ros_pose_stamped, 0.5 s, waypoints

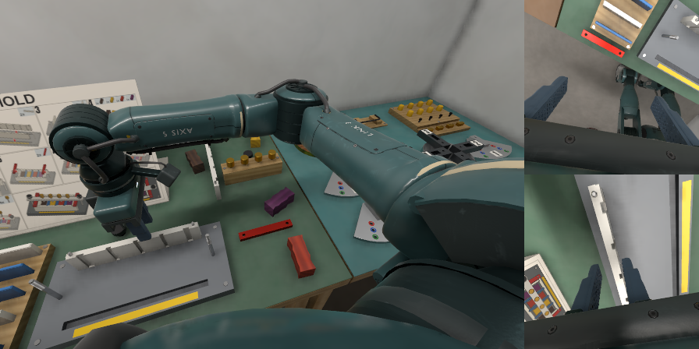R 425 15 96, 0 0 -100, -96 28 0, 28. L 327 309 241, 0 -1 -100, 0 -100 1, 110. Base. Camera 99 -44 468, 61 -39 -69, -53 -85 0
right_pose: {position: {x: 0.4249, y: 0.0154, z: 0.0957}, orientation: {x: 0.602, y: -0.798, z: 0.000, w: 0.001}}
right_gripper: {position: 0.0282}
left_pose: {position: {x: 0.3272, y: 0.3089, z: 0.2414}, orientation: {x: 1.000, y: 0.000, z: -0.001, w: 0.005}}
left_gripper: {position: 0.1100}
base: {forward: 0.0000, left: 0.0000, turn_left: 0.000}

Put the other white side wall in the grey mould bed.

right_pose: {position: {x: 0.4870, y: -0.0628, z: 0.1171}, orientation: {x: 0.330, y: -0.944, z: 0.000, w: 0.000}}
right_gripper: {position: 0.0202}
left_pose: {position: {x: 0.3272, y: 0.3089, z: 0.2413}, orientation: {x: 1.000, y: 0.000, z: -0.001, w: 0.005}}
base: {forward: -0.0001, left: 0.0002, turn_left: 0.000}
